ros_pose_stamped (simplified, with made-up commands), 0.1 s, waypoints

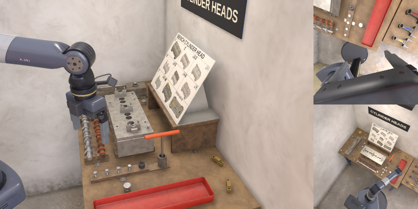R 284 -339 315, 0 0 -100, 0 -100 0, 110. Base. Camera -149 -912 793, 69 53 -49, 60 -80 -1
pose: {position: {x: 0.2842, y: -0.3393, z: 0.3147}, orientation: {x: -1.000, y: 0.000, z: 0.000, w: 0.000}}
gripper: {position: 0.1100}
base: {forward: 0.0000, left: 0.0000, turn_left: 0.000}

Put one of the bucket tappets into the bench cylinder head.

pose: {position: {x: 0.2840, y: -0.3392, z: 0.3148}, orientation: {x: -1.000, y: 0.000, z: 0.000, w: 0.000}}
base: {forward: 0.0805, left: 0.1002, turn_left: -0.147}
